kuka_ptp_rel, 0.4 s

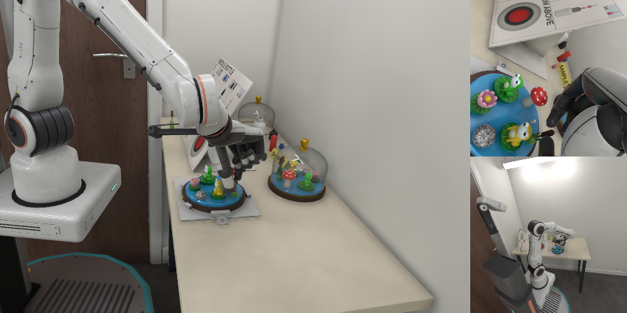R joints 25 5 119 34 73 -156, 546 -43 838, 31 3 -95, 25 96 12, 6, tips 24 47 154, 25 86 157, 9 63 102, -14 57 88, -31 57 81. Torso joints 335. Base. Camera 520 -749 1233, 2 91 -42, 100 3 9

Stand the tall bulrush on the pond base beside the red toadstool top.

PTP_REL {A1 -0.06, A2 -4.20, A3 0.12, A4 -4.18, A5 5.84, A6 -0.17}
GRIP(10.3)
SET_thumb({thumb_x 0.1, thumb_y -3.0, thumb_z -0.1})
SET_index({index_x -1.1, index_y 3.0, index_z 0.1})
SET_middle({middle_x -1.0, middle_y -0.3, middle_z 1.5})
SET_ring({ring_x 0.0, ring_y 0.0, ring_z 3.9})
SET_little({little_x 0.0, little_y -0.4, little_z 2.3})
